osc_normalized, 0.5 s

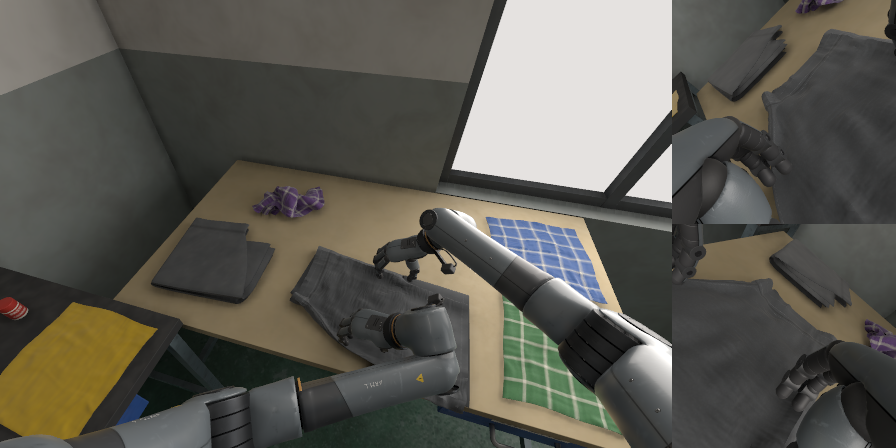R 637 -112 802, -1 0 -100, 17 99 0, 62, tips 17 7 124, 27 86 125, 6 86 125, -16 87 121. L 453 -40 803, 0 1 -100, -43 -90 -1, 62, tips 16 -8 123, 27 -86 125, 6 -86 124, -16 -86 121. Base. Head 5 45. Camera 153 7 1485, 69 6 -72, 9 -100 0

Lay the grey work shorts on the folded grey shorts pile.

[0.014, 0.056, -0.130, 0.002, 0.009, 0.065, -0.29, 0.000, 0.000, 0.000, 0.000, 0.000, 0.000, 0.000, 0.000, 0.000, 0.000, 0.000, 0.000, -0.007, -0.062, -0.125, 0.006, -0.001, 0.100, -0.30, 0.000, 0.000, 0.000, 0.000, 0.000, 0.000, 0.000, 0.000, 0.000, 0.000, 0.000, 0.000, 0.000, 0.000, 0.000, 0.000, 0.000]
